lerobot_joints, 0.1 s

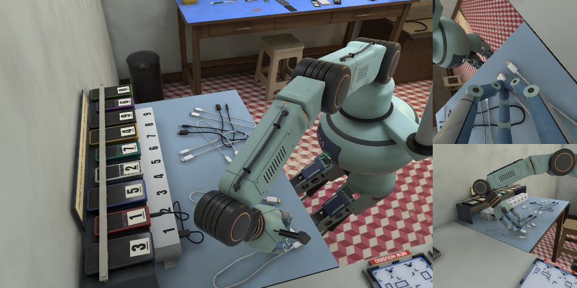R joints -37 62 40 6 109 18, 370 363 38, -62 -23 -75, 70 27 -66, 0, tips 0 -8 147, 8 2 148, -7 3 147. Torso joints 203. Base. Camera 615 729 672, -18 -73 -66, -97 25 0
{"j1.pos": -37.2, "j2.pos": 62.5, "j3.pos": 40.1, "j4.pos": 6.4, "j5.pos": 108.5, "j6.pos": 17.8, "grip.pos": 0, "thumb_x.pos": 0.0, "thumb_y.pos": -7.8, "thumb_z.pos": 146.7, "index_x.pos": 7.7, "index_y.pos": 1.6, "index_z.pos": 147.6, "middle_x.pos": -7.0, "middle_y.pos": 2.6, "middle_z.pos": 147.3, "t1.pos": 203.3, "forward.pos": 0.0, "left.pos": 0.0, "turn_left.pos": 0.0}

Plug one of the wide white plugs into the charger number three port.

{"j1.pos": -36.6, "j2.pos": 60.6, "j3.pos": 43.0, "j4.pos": 7.1, "j5.pos": 106.3, "j6.pos": 19.5, "grip.pos": 0, "thumb_x.pos": 0.0, "thumb_y.pos": -2.2, "thumb_z.pos": 143.8, "index_x.pos": -2.6, "index_y.pos": -1.8, "index_z.pos": 142.7, "middle_x.pos": 2.1, "middle_y.pos": -1.6, "middle_z.pos": 142.4, "t1.pos": 203.3, "forward.pos": 0.0, "left.pos": 0.0, "turn_left.pos": 0.0}
